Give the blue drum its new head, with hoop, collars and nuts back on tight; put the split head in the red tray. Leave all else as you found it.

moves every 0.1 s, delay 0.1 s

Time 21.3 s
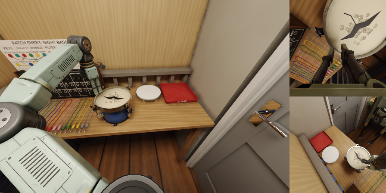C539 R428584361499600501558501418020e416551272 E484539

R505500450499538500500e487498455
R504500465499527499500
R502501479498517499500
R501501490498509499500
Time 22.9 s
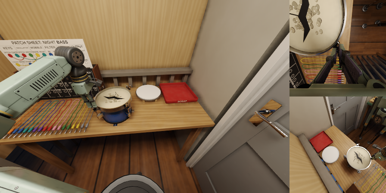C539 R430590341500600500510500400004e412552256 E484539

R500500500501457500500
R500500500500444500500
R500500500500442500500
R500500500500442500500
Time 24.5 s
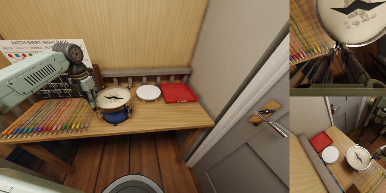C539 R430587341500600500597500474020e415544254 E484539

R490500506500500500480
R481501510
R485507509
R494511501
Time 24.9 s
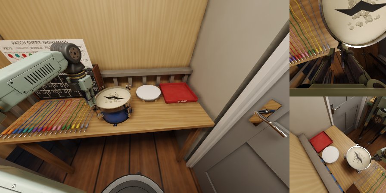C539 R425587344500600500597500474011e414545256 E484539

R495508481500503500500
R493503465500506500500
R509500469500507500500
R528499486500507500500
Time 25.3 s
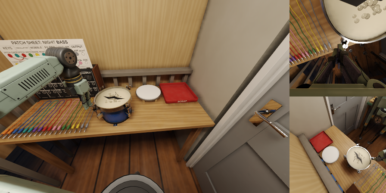C539 R423590335500600500595500469000e413547246 E484539

R537500509500507500500
R532500524500508500500
R517500535499508500500
R500500538499507499500
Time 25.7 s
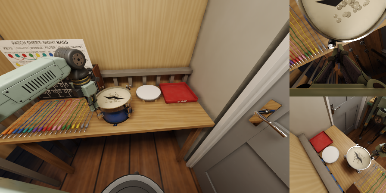C539 R436590340499600500591501460000e414546256 E484539

R484499531500507499500
R475500518501507500500
R475500499501507501500
R480500482501507501500
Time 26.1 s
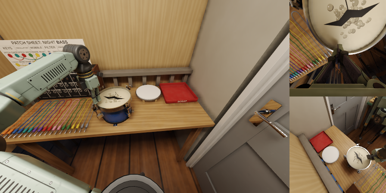C539 R430590350500600500587499451000e414548262 E484539

R479500468501507500500
R479500461500507500500
R499499466500507500500
R524499480499507500500
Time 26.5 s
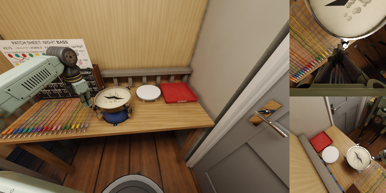C539 R422590337500600501582500442000e412550248 E484539

R537499498499507500500
R538499513499508500500
R526500529500508500500
R512501537500507500500
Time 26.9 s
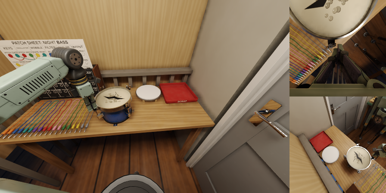C539 R436590340500600500574500433000e413548255 E484539

R494500534500507500500
R482500525500507500500
R476500506501507500500
R475500489501507500500
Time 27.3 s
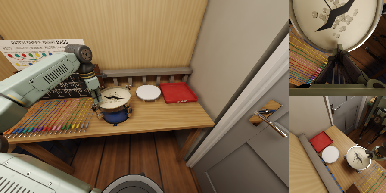C539 R431590349500600500567500426000e414549263 E484539

R470500475501507500500
R469500469500507500500
R489500468500507500500
R516500473500507500500
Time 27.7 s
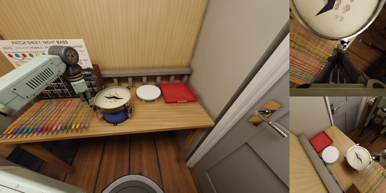C539 R421589340500600501561500420000e411552251 E484539

R535500486499507501500
R539500502499507500500
R533499520499508500500
R522500532500507499500
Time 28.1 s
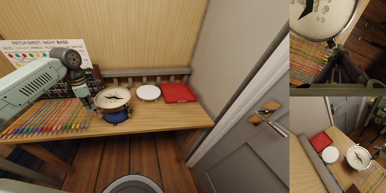C539 R434590336500600500552500415000e412551253 E484539

R506500535500507500500
R489500529500507500500
R479499512500507500500
R474500496501507500500
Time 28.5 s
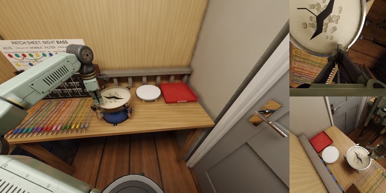C539 R435589349500600500543500410000e414551264 E484539

R465500485501507500500
R460500480500507500500
R480500474500507500500
R507500470500507501500
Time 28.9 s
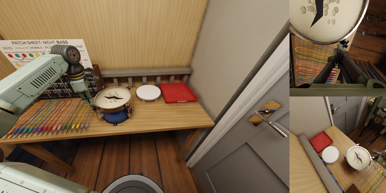C539 R421589343501600500534500406000e411554255 E484539

R530500476500507501500
R538500489500507500500
R538500509499507499500
R530500524499508499500
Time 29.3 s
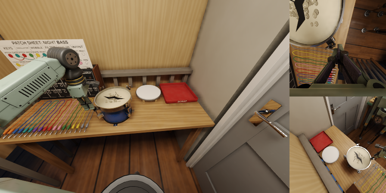C539 R432589335499600501524501403000e411553253 E484539

R516500532499508500500
R500500531500507500500
R484500518500507500500
R477499505501509500500
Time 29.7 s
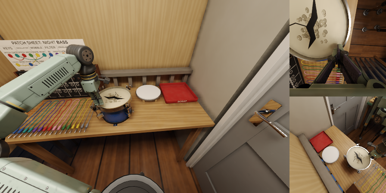C539 R437589347500600500514500401000e413553264 E484539

R482494498501521500500e501492493
R491490497500534500520e502489493
R497491488500541500500e499497490
R497496480500540500500e495503481
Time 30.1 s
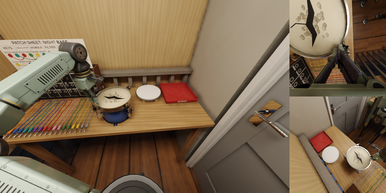C539 R431586346500600500479500402000e413551261 E484539

R497500483500526500500e496502483
Re499498493
R501501500500502500500
hold
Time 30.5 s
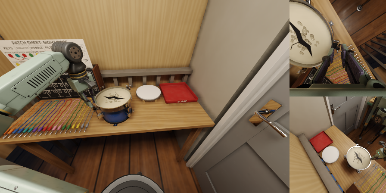C539 R430586341500600500450500413020e412551256 E484539

hold
hold
R500500500
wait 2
R500505500500498500500
R500510500500497500480
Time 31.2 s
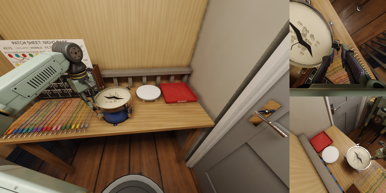C539 R430586341500600500450500413020e412552256 E484539

R500509500500497500500
R500504500
hold
hold
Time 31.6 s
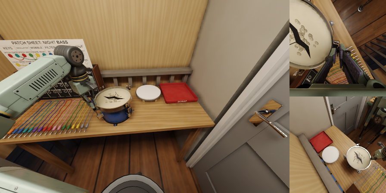C539 R430589341500600500453500412004e411553256 E484539

hold
hold
hold
hold
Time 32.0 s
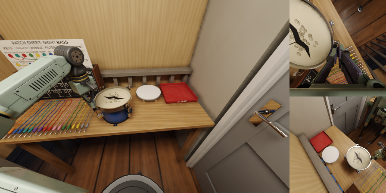C539 R430589341500600500453500412003e411553256 E484539

hold
R500500500500497500500
R500499500500478500500
R500499500500458500500
R500498500500446500500
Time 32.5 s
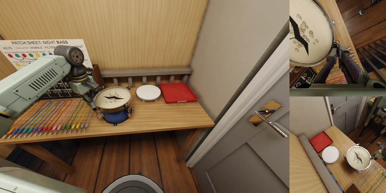C539 R430589341500600500481500402003e412550255 E484539

R500498500500445500500
R500498500500444500500
R500497500500447500500
R500498500500465500500e502496499
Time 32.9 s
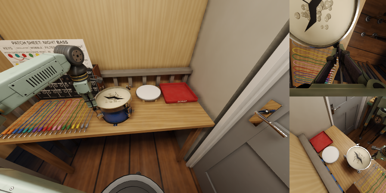C539 R430588341500600500560500420003e415543254 E484539

R499498500e497507501
Re497508502
R500499500500500500500
hold
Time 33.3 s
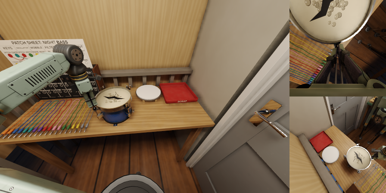C539 R430588341500600500564500424003e414545254 E484539

hold
R500492500
R503485500500501500500
R515482500500503500500
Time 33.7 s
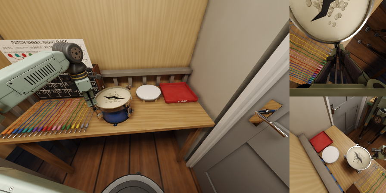C539 R430585341500600500564500423003e415543254 E484539

R530485500500505500500
R547491501500507500500
R559497501500509500500
R566500501500511500500e507497524
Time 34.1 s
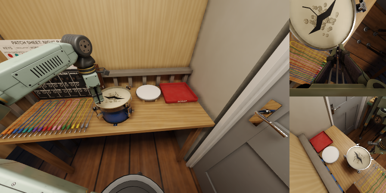C539 R451581341499600500555501417003e417540259 E484539

R566500501500511499500e505506532
R566500501500511499500e508505535
R565501501499510499500
R565504500500510499500e517499538
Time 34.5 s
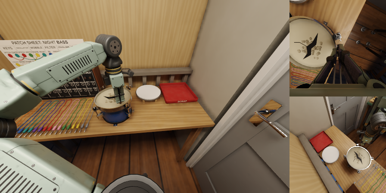C539 R475581342499600500543500410003e422540272 E484539

R565509500500510499500e517509544
R561518501500510499500e518512543
R560527502500510499500
R555534501500509500500
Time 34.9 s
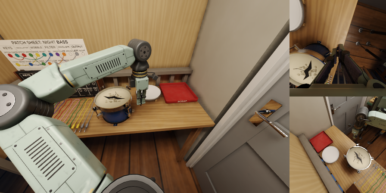C539 R501587342500600500530500405003e430543290 E484539

R552538500500509500500e523512537
R551540501501508499500e524527542
R551540502501508499500e525530541
R549540501500508499500
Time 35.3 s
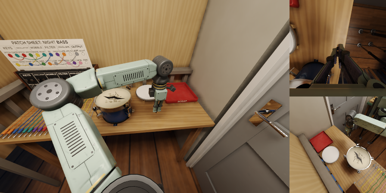C539 R523604343500600500518500402003e440551307 E484539

R544537500500507499500
R532532500500505499500
R518526501501503499500
R509522501
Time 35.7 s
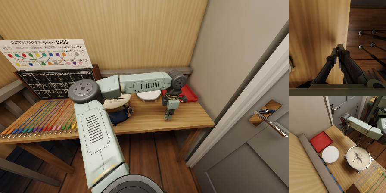C539 R537617343500600500510500401003e450557316 E484539

R504521501500501500500
R502518501
R500516501
R500509500
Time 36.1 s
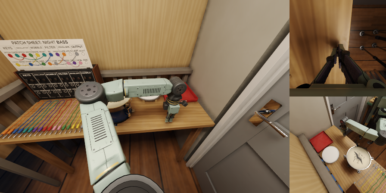C539 R538626343500600500509500400003e451560318 E484539

hold
hold
R500500500500500500512
hold
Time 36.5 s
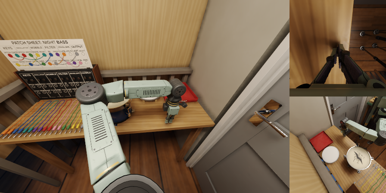C539 R538626343500600500509500400006e451560318 E484539

hold
hold
hold
hold
R499492500
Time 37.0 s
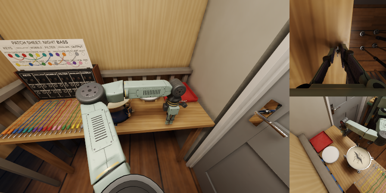C539 R538626343500600500509500400018e451561318 E484539

R497482502
R489469508500500500503
R479461516
R467459524
